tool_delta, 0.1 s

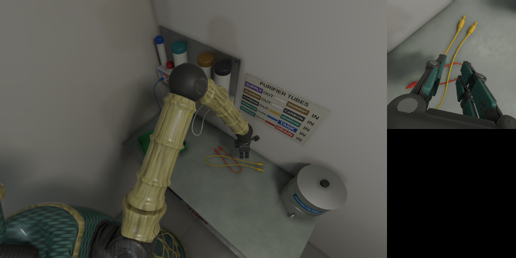R 224 1024 520, 14 99 -2, -6 -1 -100, 30. Base. Camera 1174, -6 82 57, 100 7 0

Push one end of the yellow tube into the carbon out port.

R530517540498496515500
